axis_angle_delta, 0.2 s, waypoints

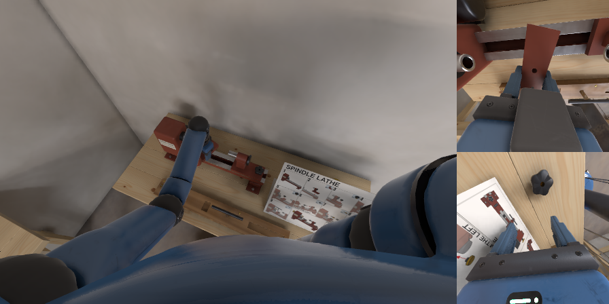R 97 -473 838, -3 19 -98, -72 68 15, 70. L 555 42 929, 3 3 -100, -73 -68 -4, 44. Base. Camera 98 -10 1718, 50 -7 -87, -14 -99 0

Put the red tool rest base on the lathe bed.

right position: -0.1 0.0 0.0; rotation: 0.16 -0.99 -0.01 0.1
left position: 1.5 -0.2 0.1; rotation: -0.11 0.08 0.99 8.6; gripper: 3.4
base: 0.0 0.0 0.0
